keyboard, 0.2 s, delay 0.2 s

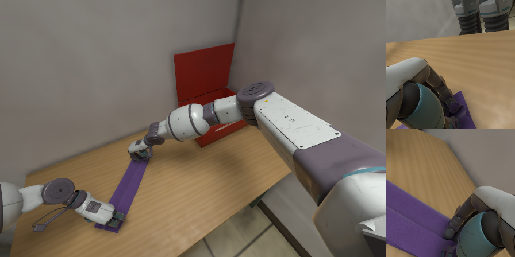R -295 722 474, -4 100 1, -98 -4 19, 14, tips 22 40 153, 30 75 154, 6 75 155. L -350 724 167, -2 100 1, -99 -2 14, 17, tips 22 -41 153, 29 -79 153, 6 -78 153. Base. Head -12 45. Camera 1545, 0 71 71, 100 0 0

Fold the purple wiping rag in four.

R> a2 z17 thumb 0 -4 1 index 0 2 0 middle 0 3 0 L> a2 z22 thumb 0 4 0 index 0 -4 0 middle 0 -4 0
